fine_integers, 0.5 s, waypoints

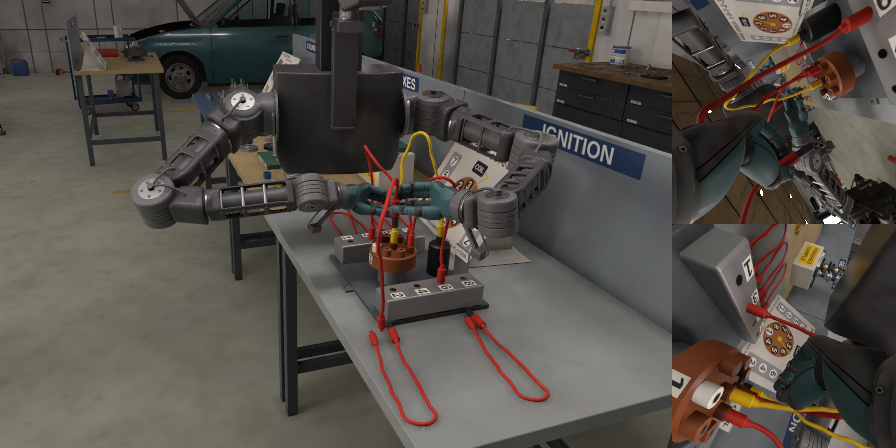R 251 105 977, 31 90 -30, -95 32 -1, 0, tips 13 40 123, 22 48 125, 4 51 125, -13 51 122. L 447 62 1073, -32 -94 -14, 95 -32 0, 9, tips 16 -36 123, 22 -60 125, 4 -60 125, -13 -56 122. Base. Camera 1521 -225 1500, -91 14 -39, 14 99 2
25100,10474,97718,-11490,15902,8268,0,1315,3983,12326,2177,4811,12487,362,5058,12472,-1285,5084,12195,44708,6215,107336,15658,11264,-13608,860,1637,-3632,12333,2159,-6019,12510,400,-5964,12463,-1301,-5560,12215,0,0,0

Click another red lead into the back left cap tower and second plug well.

25133,10465,97717,-11492,15902,8264,0,1416,4367,12208,2126,4955,12441,362,5057,12467,-1285,5091,12194,44182,5418,112194,15660,11262,-13599,0,1749,-5444,11641,1998,-4797,12133,436,-5540,12277,-1300,-5541,12207,-1,7,-3
